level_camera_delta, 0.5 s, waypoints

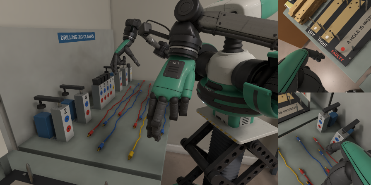R -62 167 786, 32 91 -26, -94 27 -22, 96, tips 15 -12 123, 23 106 124, 6 106 125, -10 40 66, -21 39 60. L 59 185 335, 9 96 26, 50 -26 82, 96, tips 15 12 123, 23 -106 124, 6 -106 125, -10 -40 66, -21 -39 60. Base. Camera 1310, 0 35 94, 100 0 0

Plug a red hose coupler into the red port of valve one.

R488517556527498506500t500500500i499500500m499500500r500500500l500500500 L500500500t500500500i499500500m500500500r500500500l500500500 B500500500
